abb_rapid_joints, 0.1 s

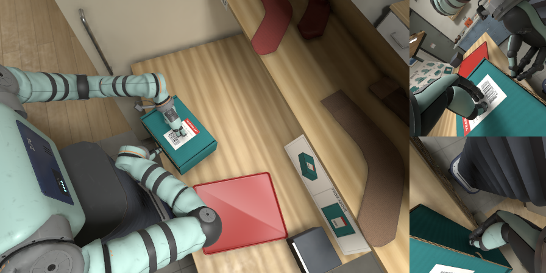R joints 64 25 -94 119 54 -82 -34, 317 30 57, 82 19 -55, -58 31 -76, 0, tips 12 34 104, 18 40 105, 4 41 105. L joints 29 24 -31 105 85 -94 -7, 407 49 92, 6 -2 -100, -14 99 -3, 10, tips 15 -30 102, 18 -50 103, 4 -54 104. Torso joints 348. Base. Camera 281 -315 912, 23 33 -92, 85 -53 2
T_ROB_R: MoveAbsJ [64.2,25.4,-94.0,119.0,53.9,-82.3,-33.6], vmax, fine, tool0;
T_ROB_R: g_MoveTo 0.0;
T_ROB_R: Set_thumb [11.9,33.7,104.5];
T_ROB_R: Set_index [18.2,40.1,104.8];
T_ROB_R: Set_middle [3.8,40.9,104.7];
T_ROB_L: MoveAbsJ [29.5,24.2,-30.8,104.6,85.1,-93.6,-6.8], vmax, fine, tool0;
T_ROB_L: g_MoveTo 9.6;
T_ROB_L: Set_thumb [14.8,-29.8,101.8];
T_ROB_L: Set_index [17.9,-50.4,103.5];
T_ROB_L: Set_middle [3.6,-53.7,104.1];
Set_torso [347.9];
Set_base [0.0,0.0,0.0];

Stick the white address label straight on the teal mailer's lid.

T_ROB_R: MoveAbsJ [64.2,25.5,-93.9,118.9,54.0,-82.1,-33.8], vmax, fine, tool0;
T_ROB_R: Set_thumb [12.5,37.4,103.4];
T_ROB_R: Set_index [17.9,39.4,104.5];
T_ROB_R: Set_middle [3.7,40.6,105.1];
T_ROB_L: MoveAbsJ [31.1,23.7,-30.3,100.8,85.6,-92.7,-9.3], vmax, fine, tool0;
T_ROB_L: g_MoveTo 16.6;
T_ROB_L: Set_thumb [12.9,-25.2,103.9];
T_ROB_L: Set_index [17.9,-54.5,104.5];
T_ROB_L: Set_middle [3.6,-55.6,105.2];
Set_base [0.0,-0.2,0.0];
